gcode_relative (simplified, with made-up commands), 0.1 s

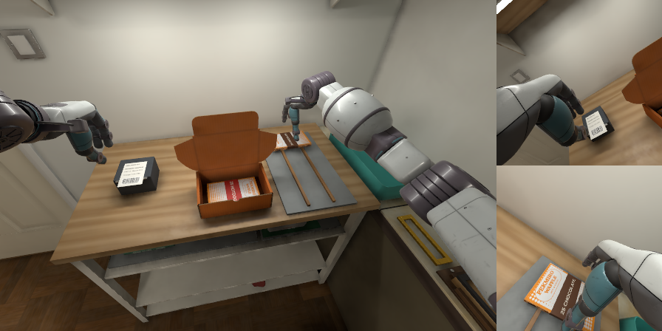R 980 -344 92, 1 0 -100, 100 3 1, 85, tips 21 -14 152, 22 129 153, 8 54 93. L 694 247 279, 25 0 -97, -97 0 -25, 28, tips 21 -34 153, 30 -82 155, 6 -82 155. Base. Head -11 42. Camera 224 -16 597, 73 -14 -67, -19 -98 0

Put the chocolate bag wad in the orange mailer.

T1 G91 G1 X0.2 Y-0.1 Z-11.6 A0.0 B0.0 C0.0 S85.4
T2 G91 G1 X0.0 Y0.0 Z0.0 A0.0 B0.0 C0.0 S27.8
